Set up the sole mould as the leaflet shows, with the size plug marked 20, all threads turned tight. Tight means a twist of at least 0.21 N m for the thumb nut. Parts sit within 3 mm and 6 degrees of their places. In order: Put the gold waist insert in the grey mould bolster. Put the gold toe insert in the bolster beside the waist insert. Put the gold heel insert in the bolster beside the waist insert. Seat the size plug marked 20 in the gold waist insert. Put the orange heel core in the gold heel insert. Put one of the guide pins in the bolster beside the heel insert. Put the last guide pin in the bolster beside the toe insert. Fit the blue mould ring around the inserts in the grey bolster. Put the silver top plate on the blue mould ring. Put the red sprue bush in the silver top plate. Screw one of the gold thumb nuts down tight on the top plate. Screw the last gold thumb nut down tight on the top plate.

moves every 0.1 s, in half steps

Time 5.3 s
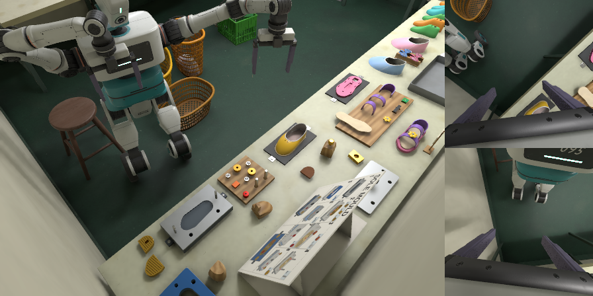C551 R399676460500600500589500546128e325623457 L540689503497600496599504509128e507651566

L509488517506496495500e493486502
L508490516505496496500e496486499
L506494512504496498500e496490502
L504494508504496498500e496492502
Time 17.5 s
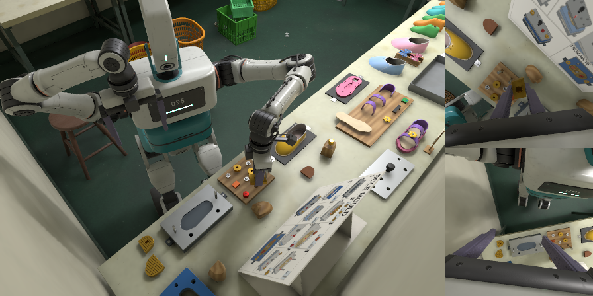C551 R433661394500600500591500541128e363622394 L519709385501600501508501400034e555648450

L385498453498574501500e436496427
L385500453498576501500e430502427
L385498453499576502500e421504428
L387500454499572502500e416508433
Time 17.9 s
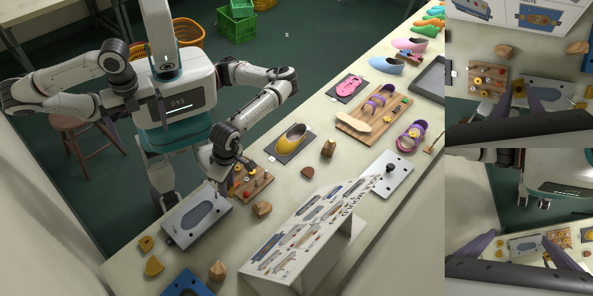C551 R433661394500600500591500541128e363622394 L490709374500600501447501415034e539648434

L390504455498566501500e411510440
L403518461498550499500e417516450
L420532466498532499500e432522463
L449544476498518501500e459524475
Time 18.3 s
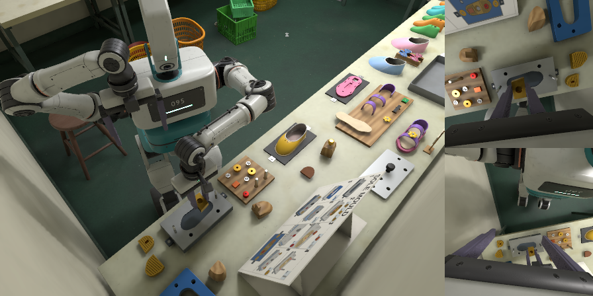C551 R433661394500600500591500541128e363622394 L470714366501600501422501438034e521651422

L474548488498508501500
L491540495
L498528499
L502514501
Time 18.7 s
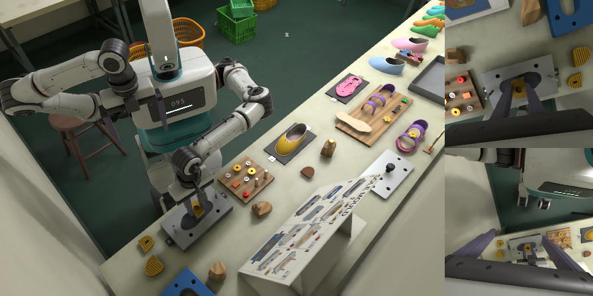C551 R433661394500600500591500541128e363622394 L468722365500600500420500440034e519656420

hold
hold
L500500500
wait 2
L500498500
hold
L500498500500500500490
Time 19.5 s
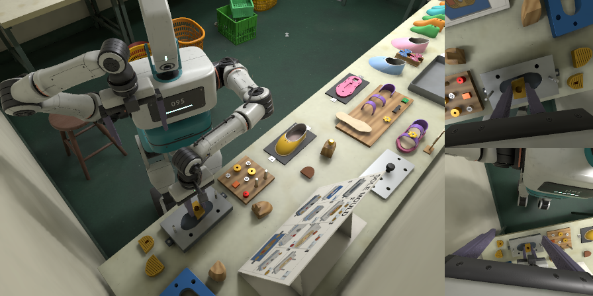C551 R433661394500600500591500541128e363622394 L468722365500600500420500439034e520656420

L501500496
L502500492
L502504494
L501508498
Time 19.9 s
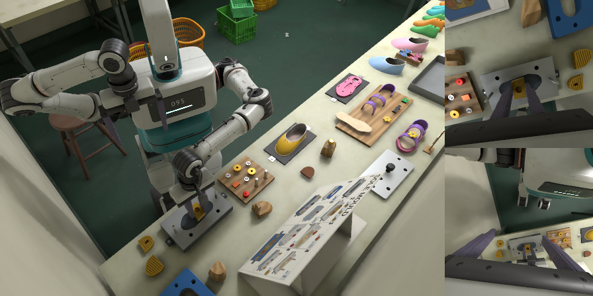C551 R433661394500600500591500541128e363622394 L469723364500600500420500439034e519657420

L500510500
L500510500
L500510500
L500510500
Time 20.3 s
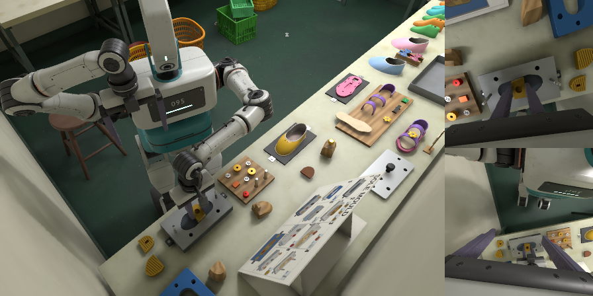C551 R433661394500600500591500541128e363622394 L469726364500600500420500439034e519658419

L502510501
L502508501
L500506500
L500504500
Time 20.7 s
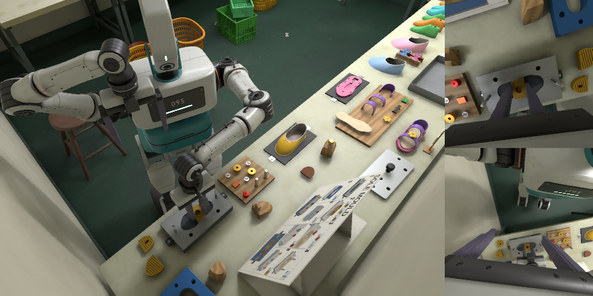C551 R433661394500600500591500541128e363622394 L469727364500600500420500439034e520659419

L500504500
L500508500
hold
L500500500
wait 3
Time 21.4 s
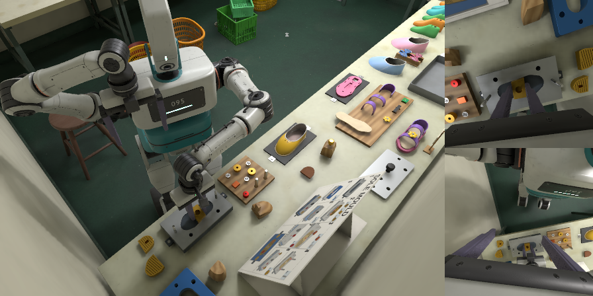C551 R433661394500600500591500541128e363622394 L469727364500600500420500439034e520659419

hold
hold
L500500500500500500510
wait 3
L500496500
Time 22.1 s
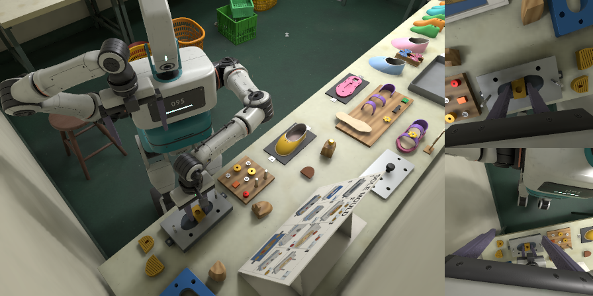C551 R433661394500600500591500541128e363622394 L469727364500600500420500439044e520659419

L499478502
R501502498500500500460 L503456503
R501512482500502500460 L519438514
R501526461500506500460 L538430528
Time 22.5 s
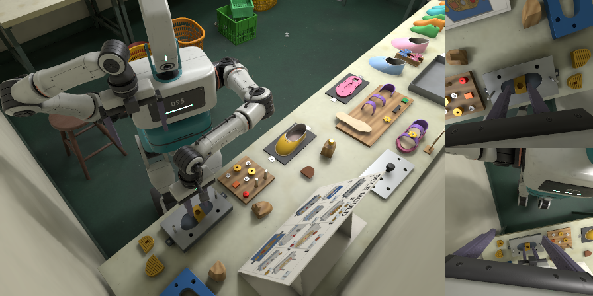C551 R433662394500600500591500541128e363623393 L469721364500600500420500439044e521656421

R503542440500516500500 L563446546e567466541
R504554424500526500500 L584468563e588476553
R506562410500536500460 L594484570e596490562
R506568402498544499479 L595494572e593500567
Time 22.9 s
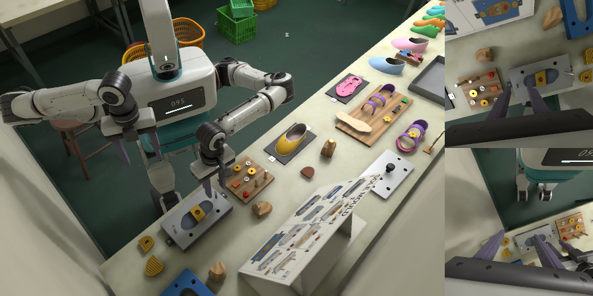C551 R434674377500600501597500523072e363628388 L487710377500600499420499439044e539650432

R505570399498548499500 L597498573e587504574
R506568397498548499500 L597500573e580508580
R507568398498548501500 L597500573e573512584
R507570398498546501500 L599498573e565516588
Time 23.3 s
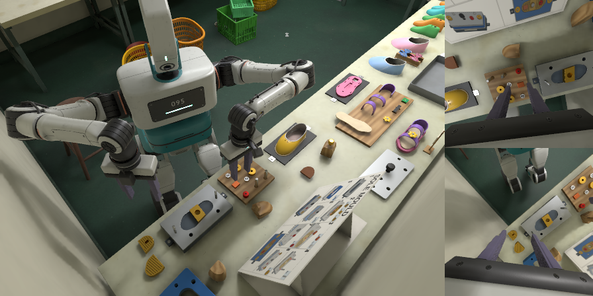C551 R435689354500600501599501486069e367634382 L508710393500600499420499439044e557652450

R507570398498546499500 L599498573e558520592
R507570400498548499500 L597500573e551522596
R505574406498546499500 L596500570e541524594
R507580414498542499500 L593498567e531526591
